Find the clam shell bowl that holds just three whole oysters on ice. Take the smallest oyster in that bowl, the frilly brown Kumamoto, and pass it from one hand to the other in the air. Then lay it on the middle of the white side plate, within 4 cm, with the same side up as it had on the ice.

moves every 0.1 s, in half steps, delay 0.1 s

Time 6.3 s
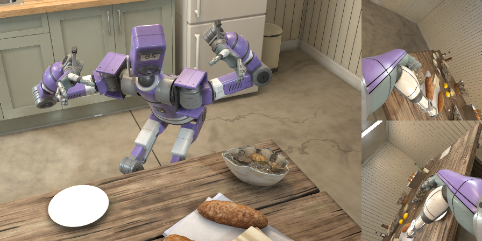C533 R408703614571504430430505429096t515488623i521606624m504606625r487607622e348755694 L542693637468516407409469526096t515512623i521394624m504394625r487393622e584730701

hold
Lm500502500
Li498500500m500519499r500511501
Li496500500m500544485r500542494
Li495500500m502555462r502564467
Lm502542456r503552448
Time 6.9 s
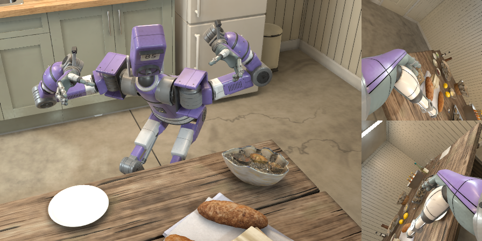C533 R408703614571504430430505429096t515488623i521606624m504606625r487607622e348755694 L542693637467516407409468526081t515512623i517394624m504438610r488436614e584730701

Li498500500m502518468r503524455
Lr501503475
Lm500501494r500500492
Lm500501496r500500496
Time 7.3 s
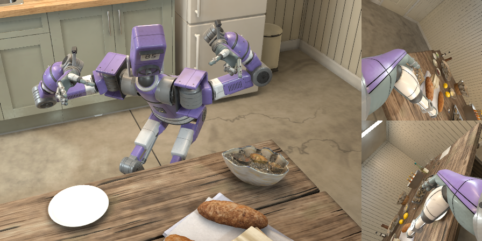C533 R408703614571504430430505429096t515488623i521606624m504606625r487607622e348755694 L542693637467516407409468526072t515512623i516395624m506456578r490460568e584730701

Rm500498500
Ri498500500m500481499r500489501 Lm500500498
Ri496500500m500456485r500458494
Ri495500500m502444462r502436467
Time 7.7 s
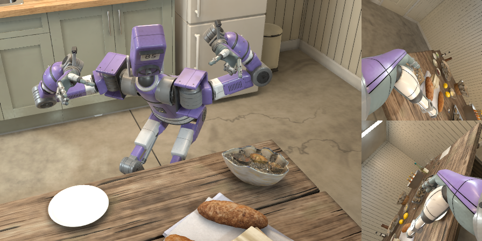C533 R408703614571504430430505429096t515488623i520606624m504595625r487600622e348755694 L542693637467516407409468526072t515512623i516395624m506457575r490460566e584730701

Rm502458456r503448447
Ri498500500m502482468r502477457
Rm501496486r501496478
Rm500499494r500499493
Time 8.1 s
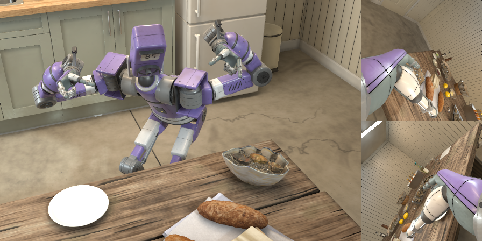C533 R408703614571504430430505429071t515488623i516604624m506544580r490540573e348755694 L542693637467516407409468526072t515512623i516395624m506456574r490460566e584730701

Rm500500496r500500495
Rm500500497r500501496 L506506491504498501500t500494501i500505501e499500506
L516518475510494502500t500489501i500511501e494500517
L530530455516488503500t500489501i500511501e496496511
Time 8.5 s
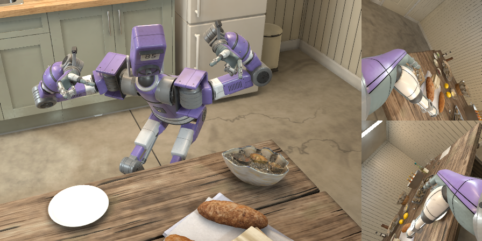C533 R408703614571504430430505429072t515488623i516605624m506544575r490540566e348755694 L543694635468517407409467525067t515509624i516398625m506456574r490460566e584730702

L540542439522484505500t500487500i500512500e502490490
L546548428527484506500t500487500i500513500e505484475
L549552425529482506500t500487500i500513500e501478476
L549552423527480506500t500492500i500508500e491462494
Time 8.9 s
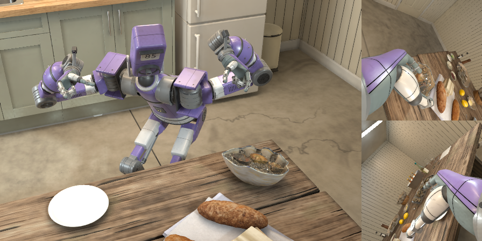C533 R408703614571504430430505429072t515488623i516605624m506544575r490540566e348755694 L552703622477532408408461509042t515493624i516415625m506456574r490460566e584728700

L551552423528480504500t500488499i500511499m500500499r500500499e490456488
L551552423528480504500t500499500i500502500m501500500r500499500
L549552425527482506500t500498500i500502500
L550552421527482506500t500493499i500508499m500500499
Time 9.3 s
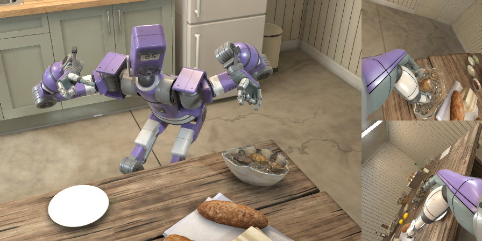C533 R408703614571504430430505429072t515488623i516605624m506544575r490540566e348755694 L563715606488550414410458488029t515484624i516424625m506456574r490460566e583721696

L549550423527482506500t501479496i502522496m500500497r500500497e487448448
L549550423527480506500t500497500i500502500m499500500r500501500e482448441
L549550425527480506500t500506501i499491501
L546548428523482505500i498486502m500500502
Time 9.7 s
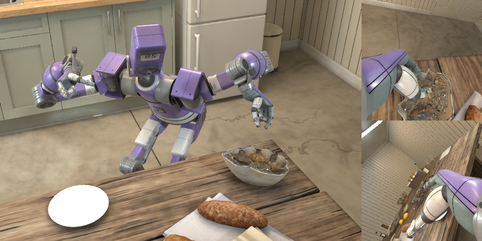C533 R407703615571504430429505429072t515488623i516605624m506544575r490540566e348755694 L574727590496567426415459467013t516474623i516434624m506457573r490460565e581711683

L537540440520486502500
L528528457514490501500
L519520469510494502500
L512512482506496501500
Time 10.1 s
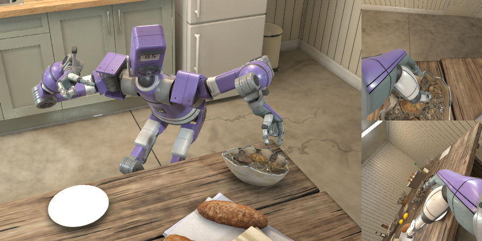C533 R408703614571504430430505429072t515488623i516605624m506544575r490540566e348755694 L582736578501577436420462453027t515482624i515424625m506457574r490460566e579709666

hold
L500500498
hold
hold
L498506498
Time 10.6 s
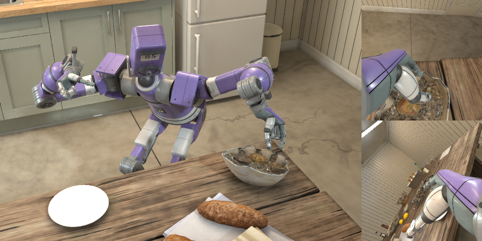C533 R408703614571504430430505429072t515488623i516605624m506544575r490540566e348755694 L582736577501578437420463452027t515483624i515424625m506457574r490460566e578709665

L497516493
L499526487500502500500
L499532484
L500534482498502500500
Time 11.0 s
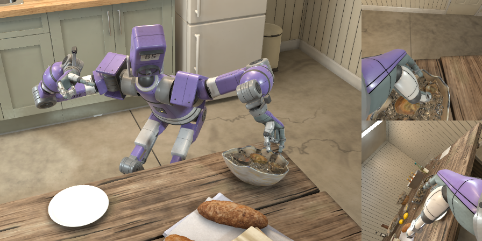C533 R408703614571504430430505429072t515488623i516605624m506544575r490540566e348755694 L582741575501578437420463453027t515483624i515424625m506457574r490460566e579710663

L498536481
L498532481
L497528483
L497520487
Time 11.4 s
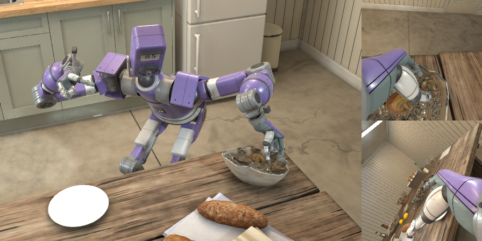C533 R408703614571504430430505429072t515488623i516605624m506544575r490540566e348755694 L582747571501577437420463454027t515483624i515424625m506457574r490460566e579713661

L498518489
L500512490
L499510494
hold
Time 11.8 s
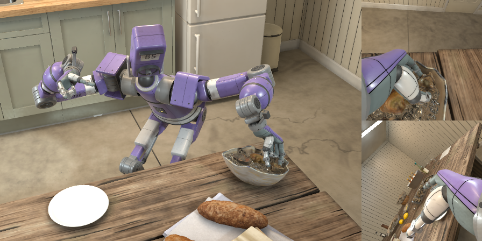C533 R408703614571504430430505429072t515488623i516605624m506544575r490540566e348755694 L581750569501577437420463454027t515483624i515424625m506457574r490460566e579714659

L498504498
hold
Li500499501
hold
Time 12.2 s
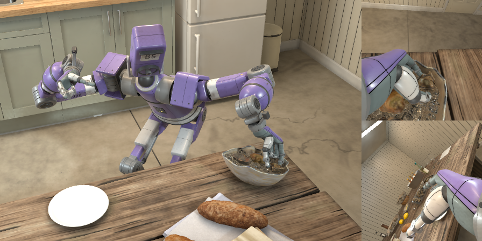C533 R408703614571504430430505429072t515488623i516605624m506544575r490540566e348755694 L581751569501577437420463454027t515483624i515425625m506457574r490460566e579714658

hold
Li500500501
Lt500495500i500505500
Li500506500
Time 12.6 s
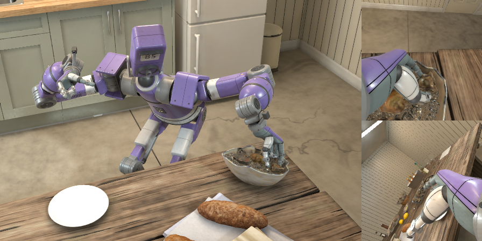C533 R408703614571504430430505429072t515488623i516605624m506544575r490540566e348755694 L581751569501577437420463454026t515482624i516426626m506457574r490460566e579714658

Li500507499
Lt500496500i500506499
Li500501500
Li500504499
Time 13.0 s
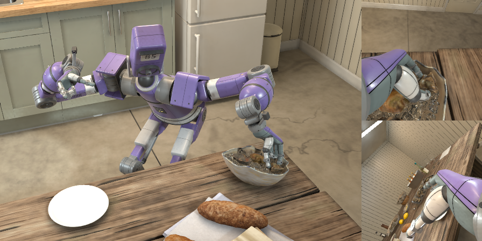C533 R408703614571504430430505429072t515488623i516605624m506544575r490540566e348755694 L581751569501577437420463454019t515478624i515431625m506457574r490460566e579714658

Lt500493499i501508498m500500498r500499498
Lt500489498i501513497m500500497r500500497
Lm500500497
Lt501487497i502513497m500500497r500500497
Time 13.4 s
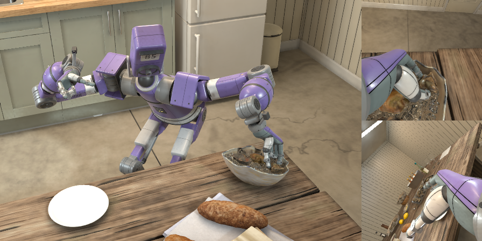C533 R408703614571504430430505429072t515488623i516605624m506544575r490540566e348755694 L581751569501577437420463454018t515478624i515433625m507456571r490460563e579714658

Lt501486497i502513497m500500497r500500497
Lm500500497
Lt501486497i502514497m500500497r500500497
R503500497t500506501i500495501 L502492502i502514496m500500497
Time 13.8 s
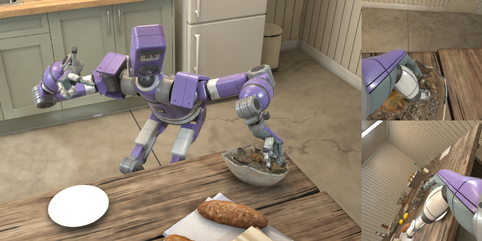C533 R408703614571504430430505429072t515488623i516605624m506544575r490540566e348755694 L581751569501577437420463454017t515477624i515433625m507456568r490460560e579714658

R506500489502498502500t500511501i500489501 L505478505t501485497m500500497r500499497
R510498482503496507500t500511501i500489501 L509460508m500500497e499492506
R512498474504494509500t500513500i500488500 L510444510e496488507
R514498470504492509500t500502500i500497500 L497432512498508498500m500499498r500499499
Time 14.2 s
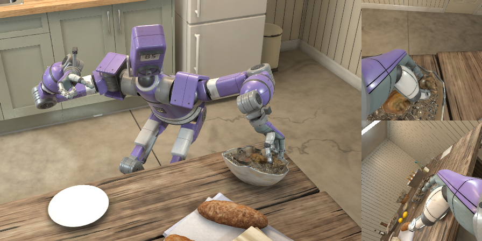C533 R409703612572507431431503428055t515499624i516594625m506544575r490540566e349754692 L582745570501577437420463454017t515477624i516434625m507456564r490459557e579713659

R516498471504492509500t500513501i500486501m500500498r500500499 L477420511497518497500
R516496471504492509500t500504500i500496500m500500499r501500500 L454430505492528498500
R514498470504492509500t500511500i500490500r500500499 L437462497490534498500r499499499
R517498467504492509500t501523497i501478497m500500497r500500497 L428482491491538496500
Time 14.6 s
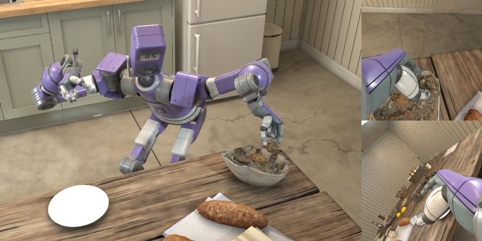C533 R413703605576515437436501423039t515509625i516583626m506544573r490540566e352751684 L574730571490574434412462471018t515477624i516433625m507455563r490458556e578709663

R517498469504494511500t500501500i500498500m500500501r499500500 L425488488491538496500
R516498471504494511500t499493500i499508500 L425488488490538498500
R517498469504492509500t499486501i499515501m500500502r500500502 L425488488490540498500
R515498468504492509500 L425488488490538498500
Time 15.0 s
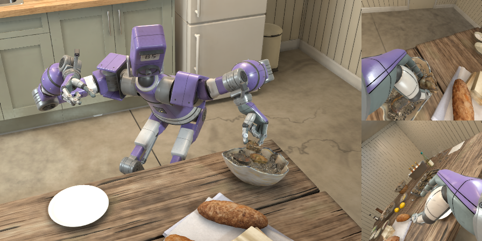C533 R416703599578522441440499420035t515512625i515581625m506544574r490540565e354749679 L559727569475571434407464496018t515477624i516433625m507455563r489457556e578710663

R515498468504494509500t500498500 L425488488490538498500
R516498471504494509500 L425488488492538498500
R516498471504494509500 L425488488492538498500
R517496469504492509500 L425488488490540498500
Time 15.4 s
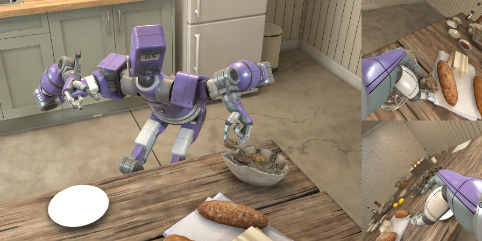C533 R420703592579530446444498417041t515508625i515585626m506544574r490540566e358746674 L542725567459567439409466524018t515477624i516433625m507455563r489457556e579711661

R517498469504492509500 L425488488490540498500
R517498469504494509500 L425488486490538498500
R517498469504494509500 L423486486490538498500
R516498471504492509500 L425486486490538498500
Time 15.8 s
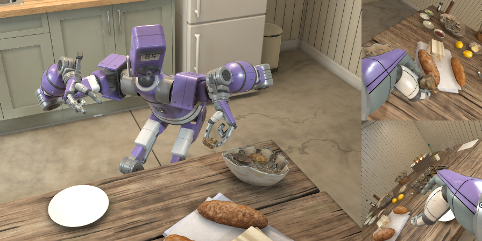C533 R424702586579537451449497414041t515508625i515585626m506544574r490540566e362742668 L525722564444565448419471551018t515477624i516433625m507455563r489457556e577711657

R517498469504492511500 L425486486490540498500
R517496469504494511500 L425488486490538498500
R517498469504494509500 L423488486490538498500
R514498470504492509500 L423486486490538498500
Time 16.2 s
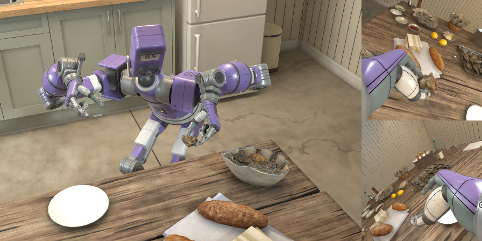C533 R428702579579545458455496411041t515508625i515585626m506544574r490540566e368737662 L506719562432563463439478576018t515477624i516433625m507455563r489457556e573708651

R517498469504492509500 L423486486490538498500
R519496469504494509500 L422486483490540498500
R517498469504494509500 L426486484490538498500
R515498468502494509500 L426486484490538500500
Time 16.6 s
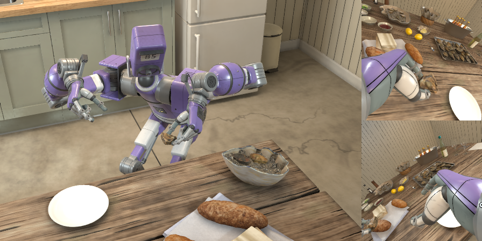C533 R431702573578551464460496409041t515508625i515585626m506544574r490540566e373733658 L491717560425563478460484590018t515477624i516433625m507455563r489457556e568705646

R517498469504492509500 L421486485490538500500
R517498469504492509500 L422486483490538498500t502485496
R517498469504494511500 L422486483490538498500
R517498469504494511500 L422488483490538498500
